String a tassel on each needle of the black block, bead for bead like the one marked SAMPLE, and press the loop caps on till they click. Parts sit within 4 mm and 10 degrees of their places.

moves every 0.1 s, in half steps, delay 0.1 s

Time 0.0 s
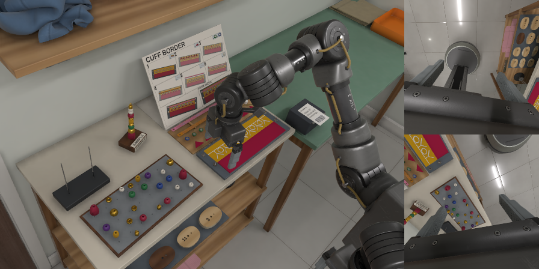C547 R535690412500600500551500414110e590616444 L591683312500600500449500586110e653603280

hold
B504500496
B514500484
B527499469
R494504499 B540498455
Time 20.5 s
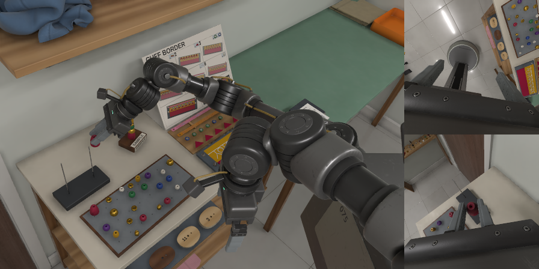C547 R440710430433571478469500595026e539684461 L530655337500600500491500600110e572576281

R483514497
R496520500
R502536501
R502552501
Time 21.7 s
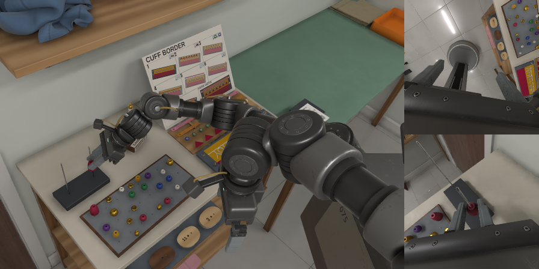C547 R437743430433571478469500595026e544699457 L530655337500600500491500600110e572576281

R502544501
R501528498500500500512
R499514497
hold
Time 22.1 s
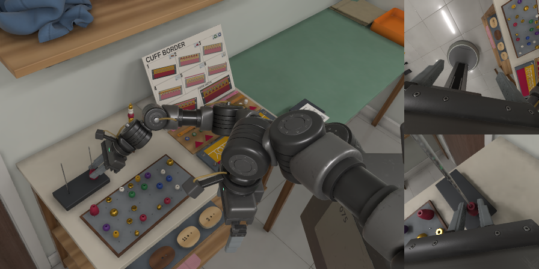C547 R437752430433571478469500595028e544702456 L530655337500600500491500600110e572576281

hold
hold
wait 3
R502498501
hold
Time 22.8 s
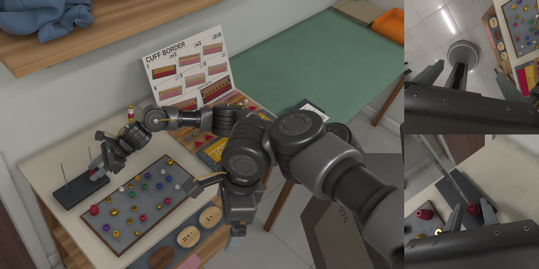C547 R437752430433571478469500595038e544702456 L530655337500600500491500600110e572576281

hold
R502500501
hold
hold
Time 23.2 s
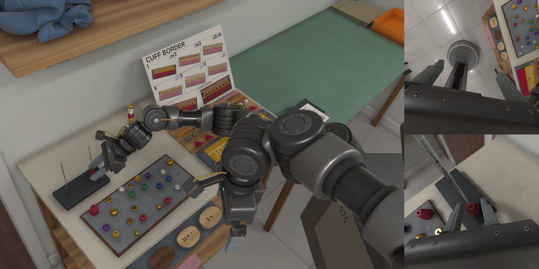C547 R437752430433571478469500595038e545702456 L530655337500600500491500600110e572576281

R511492504
R526484508
R543474513e537500533
R553466508500502500497
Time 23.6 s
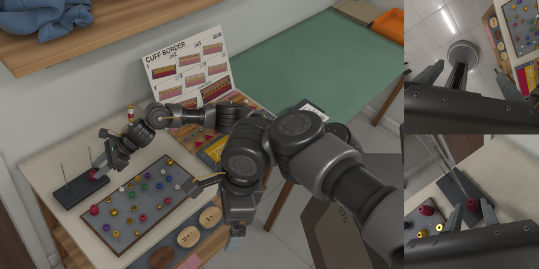C547 R442749431433571478469500595038e549702460 L530655337500600500491500600110e572576281

R546462485500510500500
R533460454500516500500
R523462432500520500500
R517462422500522500500
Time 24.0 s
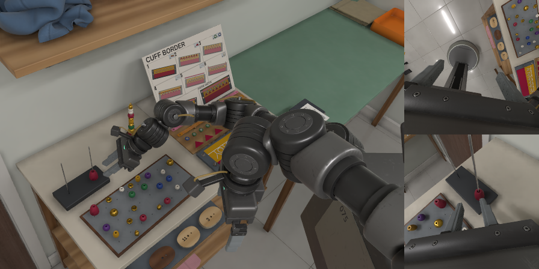C547 R450740424430570486480500598035e553702463 L530655337500600500491500600110e572576281

R516464417501524498500
R510470418501526498500
R488498429500526500500
R465530436500522500500
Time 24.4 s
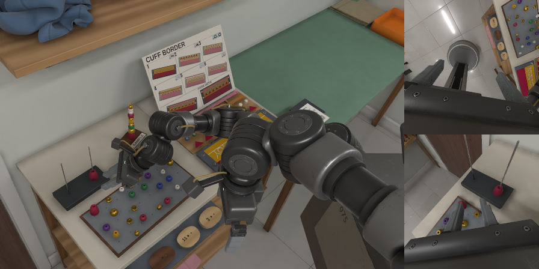C547 R451735407429570499498500600035e542705451 L530655337500600500491500600110e572576281

R458552453501516498500
R461558468500512500500
R477550484
R491538495500502500500
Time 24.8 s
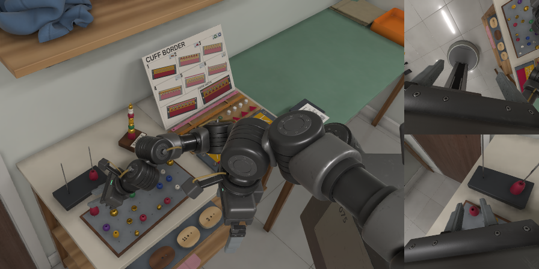C547 R443746399430571505507500600035e538709442 L530655337500600500491500600110e572576281

R498520499
hold
hold
hold
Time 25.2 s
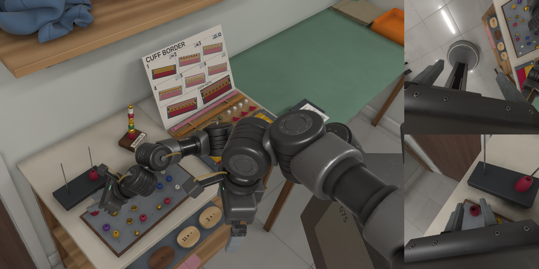C547 R443749399430571505508500600035e539710442 L530655337500600500491500600110e572576281

R499514502
R499528502
R500532500
R500526500
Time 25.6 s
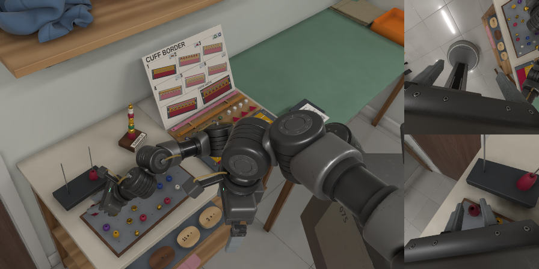C547 R443754399430571505508500600035e539711442 L530655337500600500491500600110e572576281

R500516500
hold
hold
R500498500500500500486
R502498501
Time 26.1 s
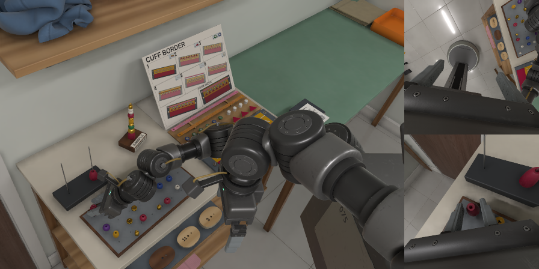C547 R443756399430571505508500600035e540711442 L530655337500600500491500600110e572576281

hold
hold
R500500500
R500500500500500500492
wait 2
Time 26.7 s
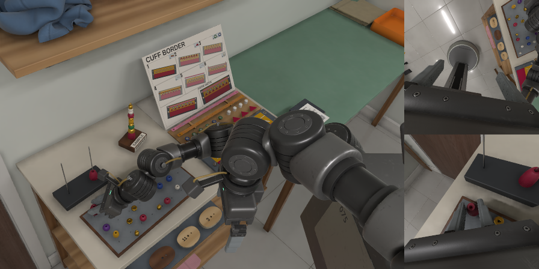C547 R443756400430571505508500600026e540711442 L530655337500600500491500600110e572576281

hold
hold
R499500497
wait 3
R501482498
R498462499
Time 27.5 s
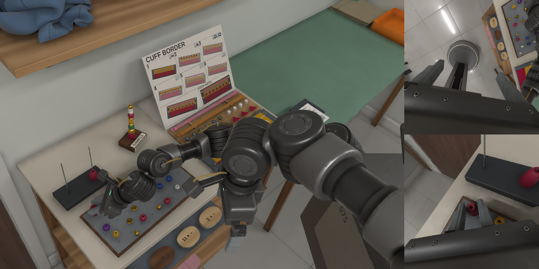C547 R443754399430571505508500600026e540711442 L530655337500600500491500600110e572576281

R495434504
R492414509
R486402520500502500500
R479400529e467460490
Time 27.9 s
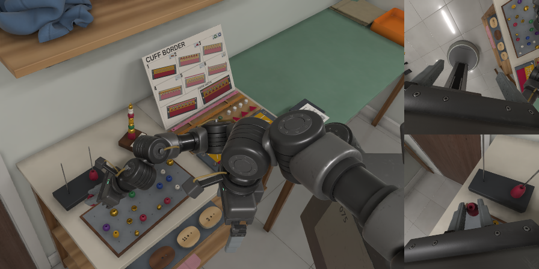C547 R441737402429570505508500600026e535706442 L530655337500600500491500600110e572576281

R475402536501502498504e463452488
R473402535
R468408532500502500500
R461420528
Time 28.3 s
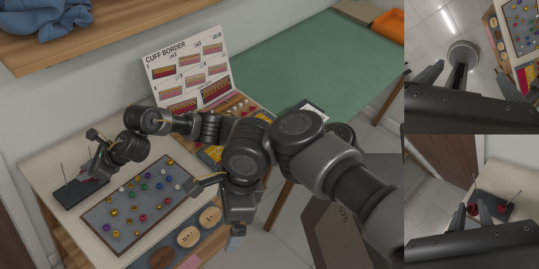C547 R435717409430571506509500600026e528694440 L530655337500600500491500600110e572576281

R460446518
R465474510
R479492504
hold
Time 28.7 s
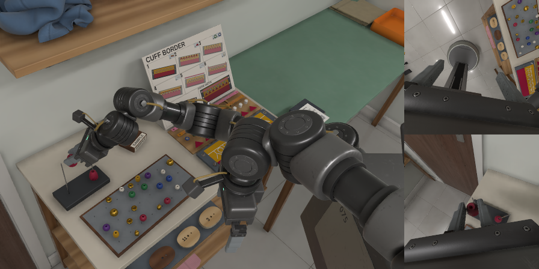C547 R428709412430571506509500600026e524687438 L530655337500600500491500600110e572576281

R500498500
hold
R498500499
R486502501
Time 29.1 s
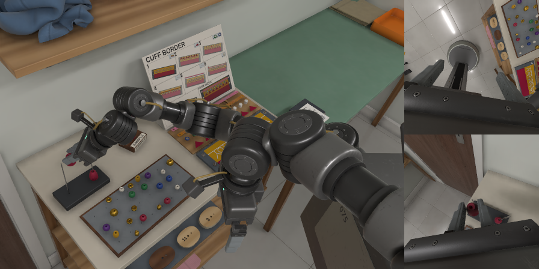C547 R428709412430571507509500600026e524687438 L530655337500600500491500600110e572576281

R471504502
R464506502
R467510502
R480514502
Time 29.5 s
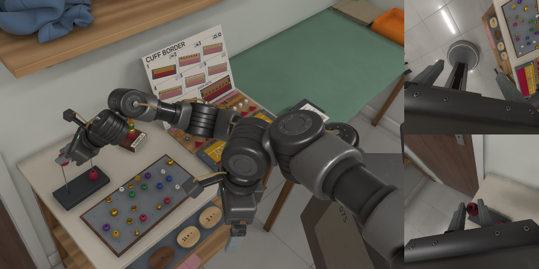C547 R421711412430571506509500600026e522685436 L530655337500600500491500600110e572576281

R495520501
R502534501
R502550501
R499562502
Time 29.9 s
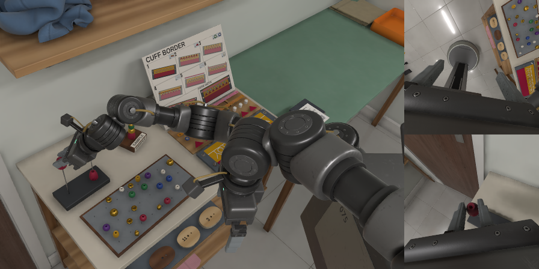C547 R420718413430571506509500600026e523689436 L530655337500600500491500600110e572576281

R500570500
R502572501
R500570500
R500570500
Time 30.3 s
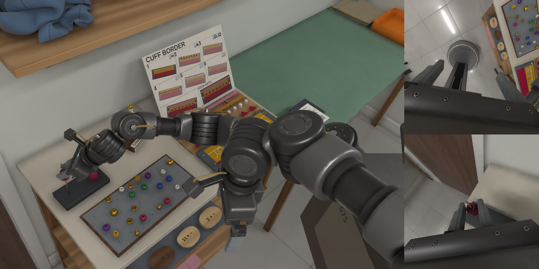C547 R420733413430571506509500600026e526695437 L530655337500600500491500600110e572576281

R500572500
R500568500
R502560501
R502544501
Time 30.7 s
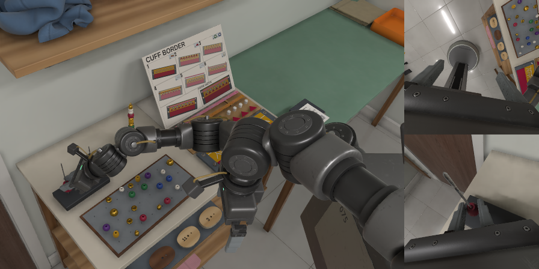C547 R420748413430571506509500600026e528701436 L530655337500600500491500600110e572576281

R500526500500500500512
R500512500
hold
hold
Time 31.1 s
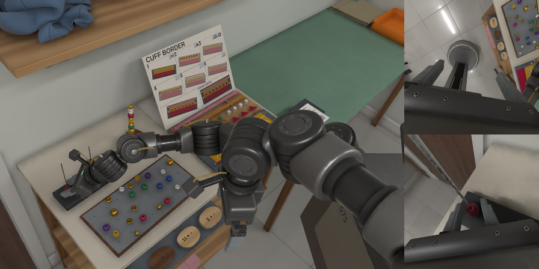C547 R420752413430571506509500600038e529702435 L530655337500600500491500600110e572576281

hold
R501498498
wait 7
R512494500e509510508
R524486498
R544476495
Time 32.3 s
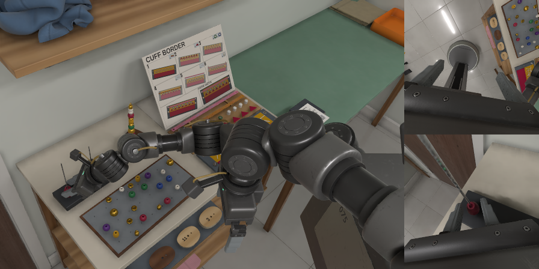C547 R423750412430571506509500600038e531703437 L530655337500600500491500600110e572576281

R555470488502498501497
R549478466500494500500
R539490444500488500500
R547498442501482498500
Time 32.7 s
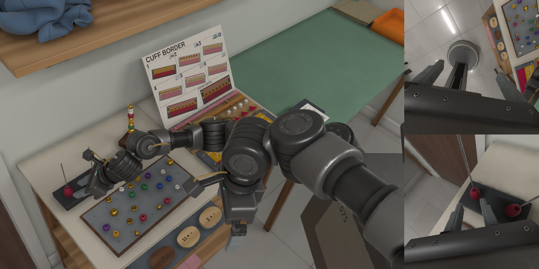C547 R433746406429570503505500600035e535706442 L530655337500600500491500600110e572576281

R564502453501476498500
R578502476498474499500
R587504492498474499500
R581510500500476500500
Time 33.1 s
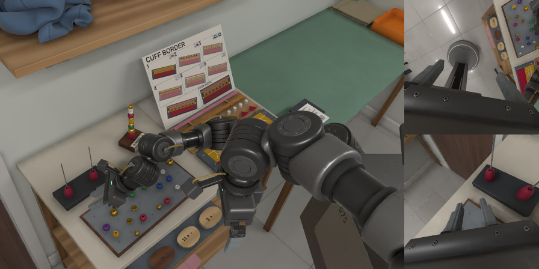C547 R449746399430571491487500599035e543708450 L530655337500600500491500600110e572576281

R564518500500480500500
R538526499498488499500
R515528497
R504520498500498500500
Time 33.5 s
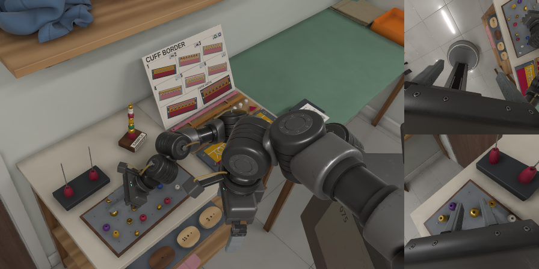C547 R458751399431571484478500597035e551709456 L530655337500600500491500600110e572576281

hold
hold
hold
R502516501
R502530501
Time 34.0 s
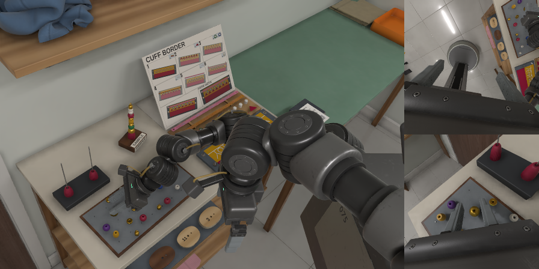C547 R458752399431570484477500597035e552710456 L530655337500600500491500600110e572576281

R500534500
R500526500e509516492
R500516500
hold
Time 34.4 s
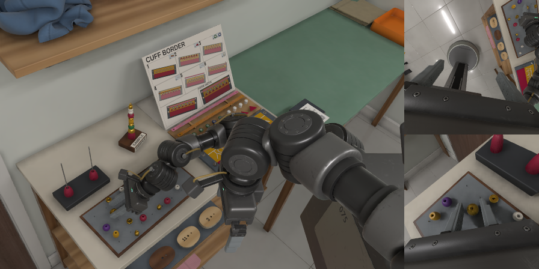C547 R458759399431571484477500597035e554713455 L530655337500600500491500600110e572576281

hold
R502500501500500500487
hold
hold
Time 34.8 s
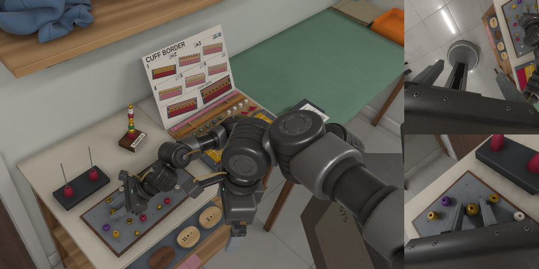C547 R458759399431570484477500597027e554713455 L530655337500600500491500600110e572576281

R499500497
hold
R501500498500500500494
hold
